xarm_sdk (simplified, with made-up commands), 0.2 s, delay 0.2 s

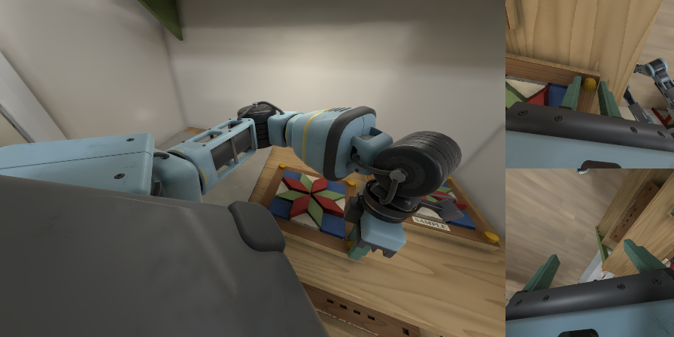R 412 -132 1062, 0 0 -100, 0 100 0, 110. L 441 167 860, 1 0 -100, -72 -70 0, 30. Base. Head 68 39. Camera 181 80 1203, 29 72 -63, 93 -37 0
right.set_servo_cartesian([411.5, -131.9, 1061.6, 180.0, 0.0, 180.0])
right.set_gripper_position(850)
left.set_servo_cartesian([440.9, 166.9, 860.4, -179.8, -0.4, -45.6])
left.set_gripper_position(231)
base.move(0.0, 0.0, 0.0)
head.move(68.2, 38.8)

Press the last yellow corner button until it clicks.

left.set_servo_cartesian([441.0, 167.3, 871.4, -180.0, -0.5, -45.6])
left.set_gripper_position(230)
head.move(68.1, 38.8)
